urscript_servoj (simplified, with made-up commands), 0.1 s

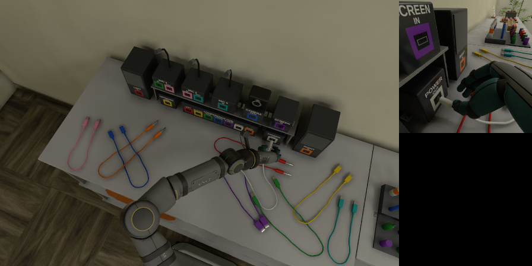R joints -61 68 -78 105 50 20 84, 603 -69 59, 71 0 -71, 0 -100 0, 14, tips 13 26 103, 20 53 105, 5 53 105. Torso joints 495. Base. Camera 164 9 1000, 39 17 -91, 37 -93 -1
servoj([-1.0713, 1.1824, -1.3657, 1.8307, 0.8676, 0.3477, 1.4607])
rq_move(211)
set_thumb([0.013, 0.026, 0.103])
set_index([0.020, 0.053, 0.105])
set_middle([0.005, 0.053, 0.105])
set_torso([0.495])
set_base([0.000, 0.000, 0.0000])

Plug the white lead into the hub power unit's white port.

servoj([-1.0615, 1.1927, -1.3543, 1.8221, 0.8720, 0.3433, 1.4661])
rq_move(230)
set_thumb([0.013, 0.029, 0.103])
set_index([0.020, 0.051, 0.104])
set_middle([0.005, 0.052, 0.104])
